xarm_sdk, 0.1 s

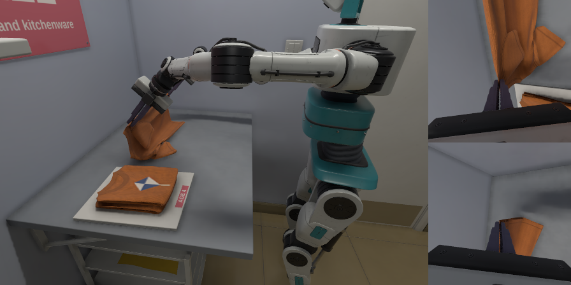R 792 -149 171, 66 11 -75, -74 -12 -66, 4. L 729 237 171, 65 12 -75, -74 -12 -66, 5. Base. Camera 208 845 503, 28 -83 -49, -95 -32 1
right.set_servo_cartesian([791.7, -149.2, 171.0, -138.3, 0.1, -80.7])
right.set_gripper_position(27)
left.set_servo_cartesian([728.6, 236.7, 171.3, -138.6, 0.3, -80.3])
left.set_gripper_position(32)
base.move(0.0, 0.0, 0.0)

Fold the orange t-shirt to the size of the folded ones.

right.set_servo_cartesian([791.7, -149.4, 171.4, -138.3, 0.0, -80.8])
right.set_gripper_position(37)
left.set_servo_cartesian([728.5, 236.7, 171.8, -138.6, 0.3, -80.3])
left.set_gripper_position(44)
base.move(-0.1, 0.0, 0.0)
